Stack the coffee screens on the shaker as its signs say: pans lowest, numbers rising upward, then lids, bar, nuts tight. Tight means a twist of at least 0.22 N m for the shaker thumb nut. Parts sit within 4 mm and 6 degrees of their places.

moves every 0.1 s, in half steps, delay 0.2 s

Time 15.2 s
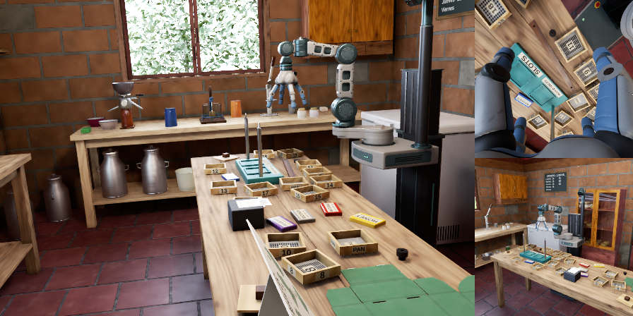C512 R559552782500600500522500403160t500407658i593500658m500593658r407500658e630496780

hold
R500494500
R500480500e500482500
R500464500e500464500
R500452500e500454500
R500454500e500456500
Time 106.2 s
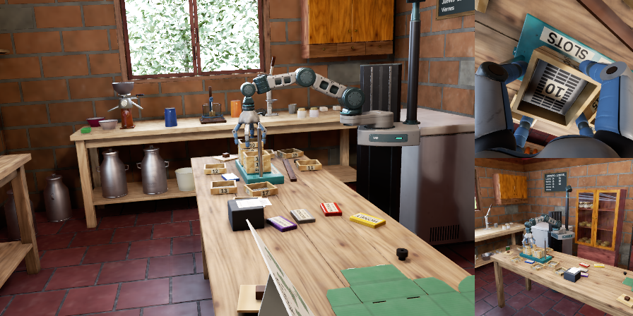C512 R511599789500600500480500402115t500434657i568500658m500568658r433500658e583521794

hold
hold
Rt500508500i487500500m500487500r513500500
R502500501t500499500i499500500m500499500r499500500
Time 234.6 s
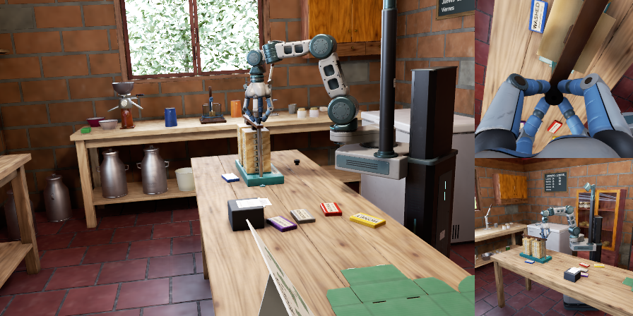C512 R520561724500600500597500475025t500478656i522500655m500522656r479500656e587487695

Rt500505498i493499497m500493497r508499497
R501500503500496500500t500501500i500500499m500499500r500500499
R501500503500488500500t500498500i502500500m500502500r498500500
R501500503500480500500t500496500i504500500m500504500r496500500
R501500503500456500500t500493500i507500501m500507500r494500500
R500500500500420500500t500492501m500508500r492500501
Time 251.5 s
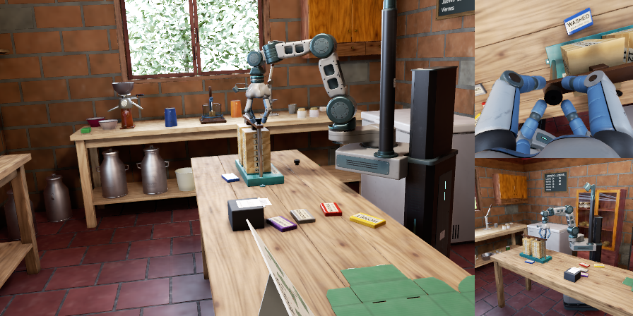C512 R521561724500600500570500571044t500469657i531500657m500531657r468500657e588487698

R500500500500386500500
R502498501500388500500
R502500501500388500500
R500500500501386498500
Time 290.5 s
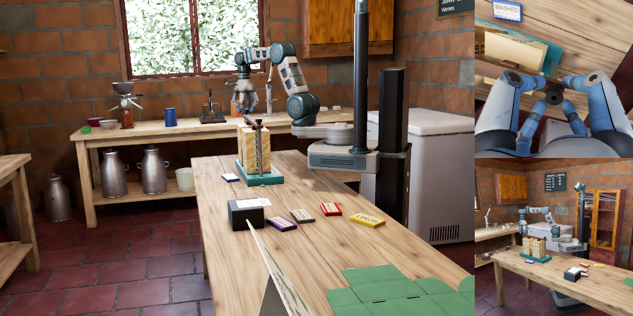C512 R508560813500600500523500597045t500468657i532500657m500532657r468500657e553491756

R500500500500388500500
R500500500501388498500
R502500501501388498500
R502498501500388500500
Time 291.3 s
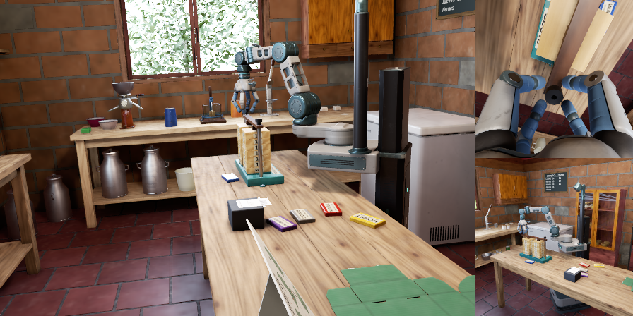C512 R508560813500600500402500519045t500468657i532500657m500532657r468500657e556490759

R500498500500388500500
R500500500500388500500
R500500500500388500500
R500500500502388501500
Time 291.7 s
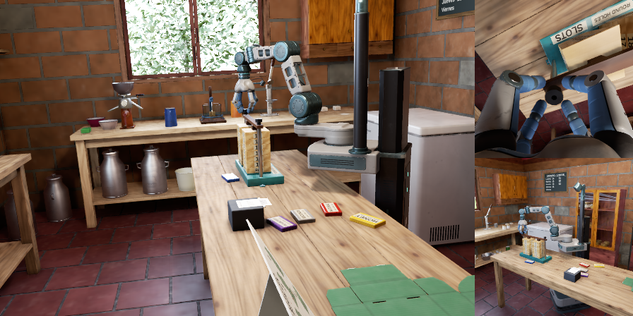C512 R508560813500600500419500442045t500468657i532500657m500532657r468500657e558490761

R500500500502388501500
R500500500500388500500
R500500500500388500500e504500508
R500500500500386500500
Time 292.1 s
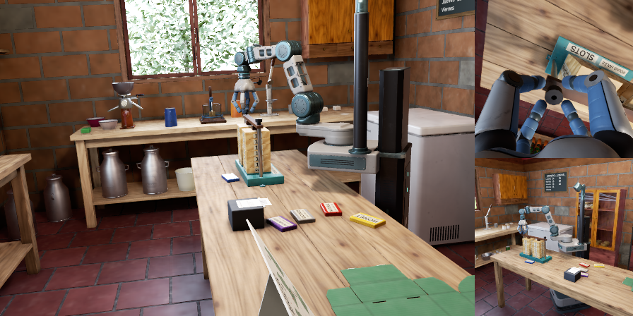C512 R508560813500600500486500401045t500468657i532500657m500532657r468500657e560489763

R501500498500412500500
R500500500500454500500
hold
hold
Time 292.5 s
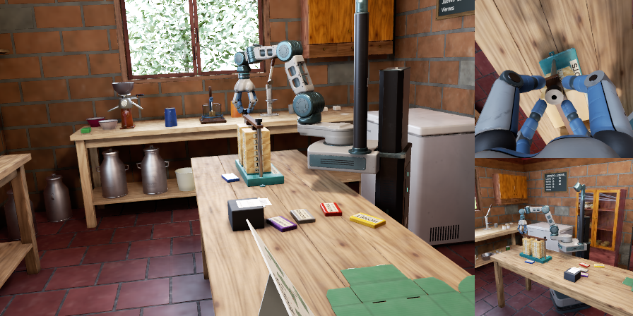C512 R508560813500600500557500418045t500468657i532500657m500532657r468500657e561489765

hold
R502500501500504500500t500505500i496500500m500495500r505500500
R500502500500506500500t500509500m500490500
R500502500500514500500t500504500i495500500m500494500
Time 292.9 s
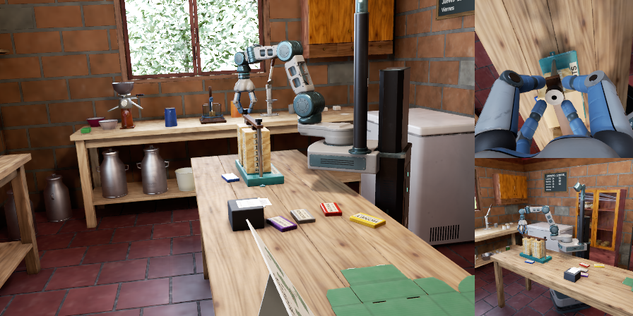C512 R508560813500600500562500422045t500468657i532500657m500532657r468500657e562489765

R500500500500528500500t500504500i495500500m500496500r505500500
R500500500500562500500t500503500i496500500m500497500r505500500
R500500500500594500500t500501500i498500500m500500501r502500500
R500500500500608500500t500505498i491500497m500490497r509500497
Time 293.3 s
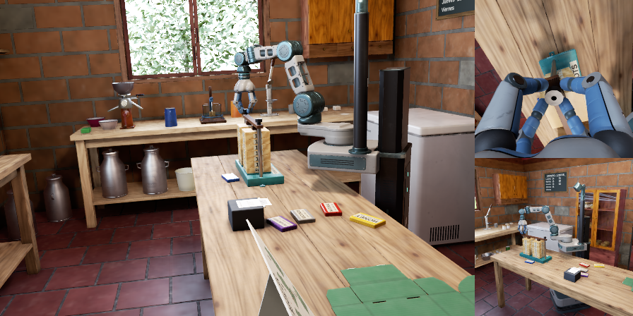C512 R508561813500600500553500415032t500474657i527500657m500525657r473500657e561489765

R500500500500612500500t500512494i481500491m500480490r518500491
R500498500500612500500t500516492i477500487m500475486r523500487
R500498500500612500500t500513494i480500490m500479489r520500490
R500498500500612500500t500512495i482500491m500481490r518500491
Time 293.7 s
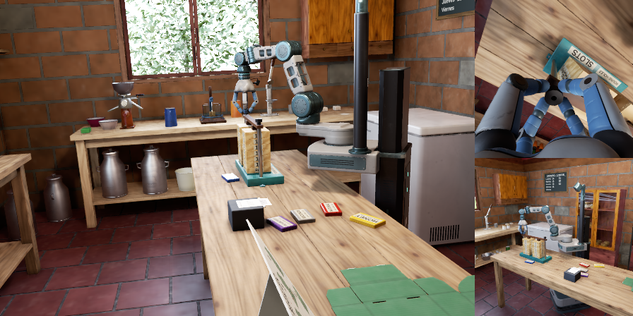C512 R508561813500600500484500401026t500477656i523500657m500522657r478500657e560489763

R500496500500614500500
R500498500500614500500
R500498500500612500500
R500496500500612500500t500511495i483500492m500482491r517500492
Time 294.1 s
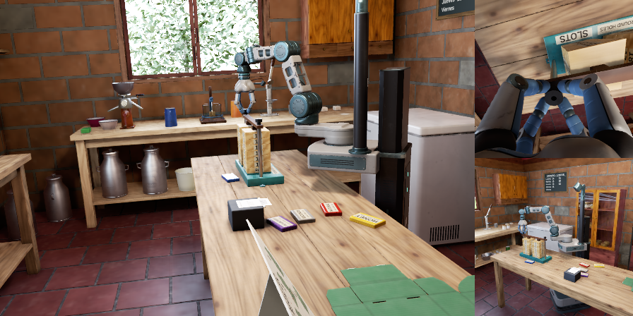C512 R508561813500600500417500444025t500478656i522500656m500522657r478500656e558490761

R500496500500612500500t500510495i484500492m500483491r516500492
R500498500500612500500
R500498500500612500500m500484492
R500496500500614500500
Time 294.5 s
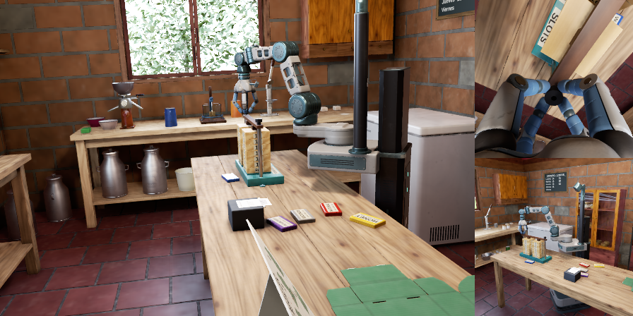C512 R508561813500600500402500521025t500478656i522500656m500522657r478500656e556490759

R500496500499614502500m500483492
R500496500499612502500
R500496500500612500500
R500496500500612500500
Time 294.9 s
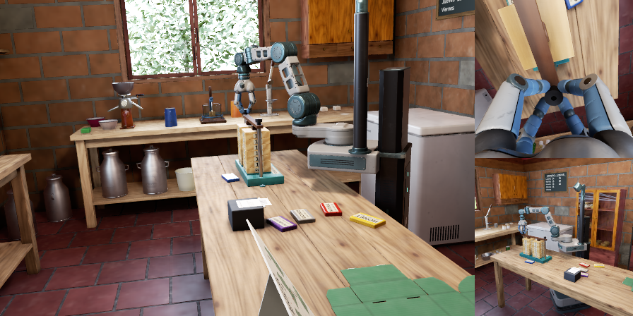C512 R508561813500600500448500586025t500478656i522500656m500522657r478500656e554491757

R500496500500612500500e489508490
R500496500500612500500
R500496500500614500500
R500496500500612500500
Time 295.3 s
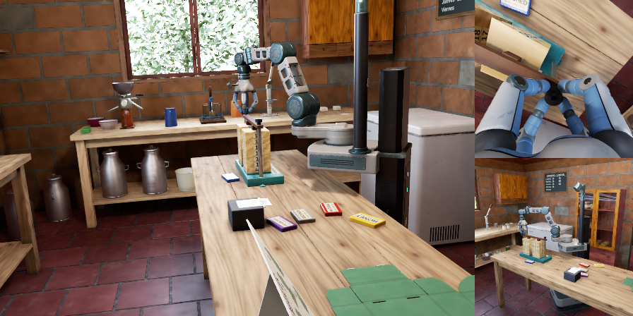C512 R508561813500600500526500597025t500478656i522500656m500522657r478500656e552492756

R500496500500612500500
R500496500502612501500
R500496500502614501500
R500496500500614500500
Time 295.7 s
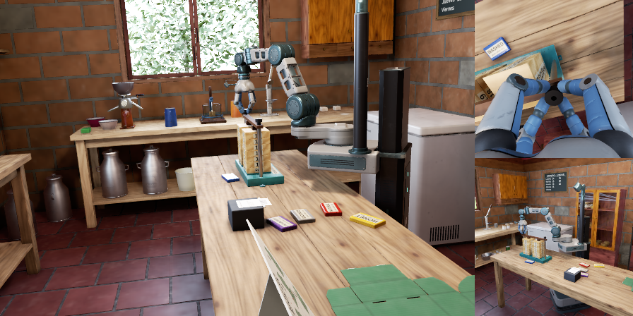C512 R508561813500600499588500548025t500478656i522500656m500522657r478500656e551493755

R500496500500612500500
R500496500500612500500
R500496500502606501500
R500496500500568500500
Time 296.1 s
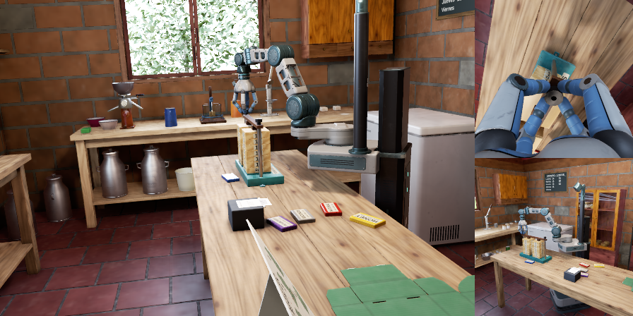C512 R508561813500600500595500470025t500478656i522500656m500522657r478500656e550494754

R500496500500526500500i484499492m500482491r517499492
hold
hold
Rt500508497i487499494m500486493r513499494
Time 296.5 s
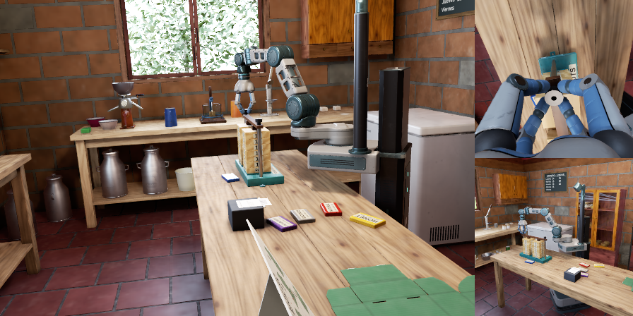C512 R508561813500600500569500427025t500478656i522500656m500522657r478500656e549495754

R500496500500494500500t500503499i496500498m500495498r504500498
R500496500500484500500t500499500i501500500m500501500r499500500
R500496500500472500500t500497500i503500500m500503500r497500500
R500498500500440500500t500495500i505500500m500505500r495500500
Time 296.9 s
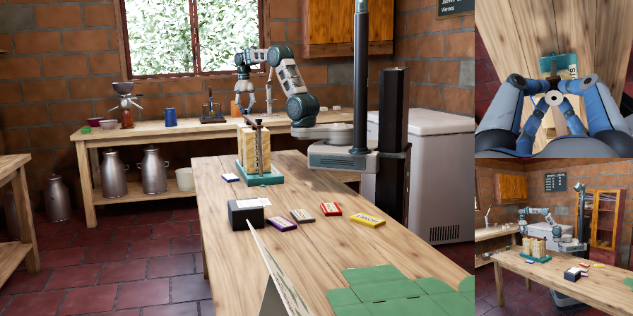C512 R508561813500600500571500429026t500477656i523500657m500523657r478500657e549495754

R502498501500408500500t500492500i508500500m500509499r492500500
R502502501500390500500t500494501i506500501m500507500
R500502500500386500500t500496501
R500500500500386500500
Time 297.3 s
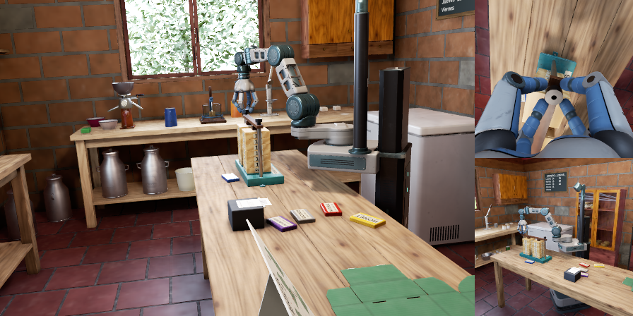C512 R508561813500600500596500471039t500471656i529500657m500529657r471500657e550494754

R500500500500388500500i501500500e502498501
R500500500500388500500
R501500498500388500500
R500500500500388500500
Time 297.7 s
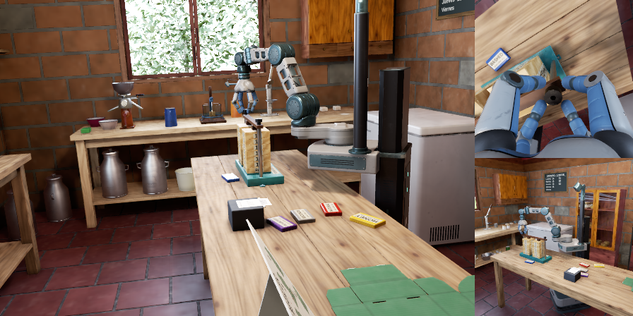C512 R508561813500600500587500550044t500469657i531500657m500532657r468500657e551493755

R502500501500386500500
R500500500500386500500
R500500500500388500500
R500498500500388500500
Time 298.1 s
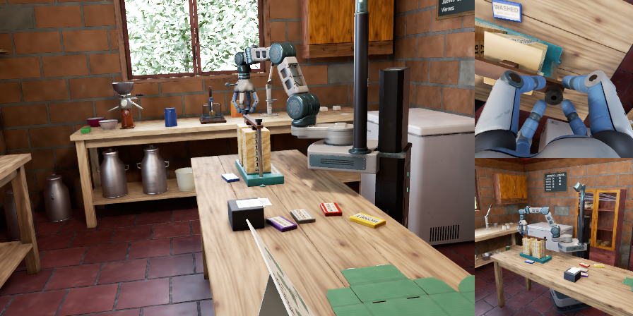C512 R508561813500600500523500597044t500469657i532500657m500532657r468500657e552492755

R500500500500388500500
R500500500501388498500
R500500500501388498500
R500500500500386500500
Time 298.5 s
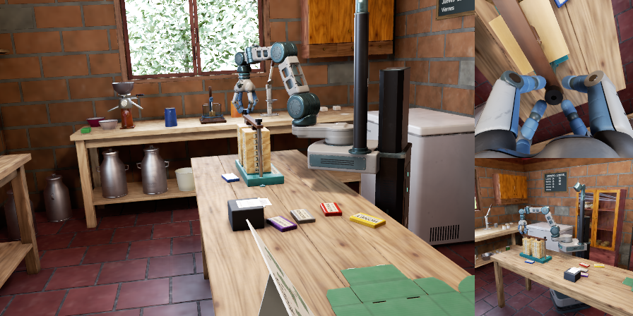C512 R508561813499600500445499584044t500469657i532500657m500532657r468500657e554491757

R500498500500386500500
R500500500500388500500e504500506
R500500500500388500500
R500500500500388500500
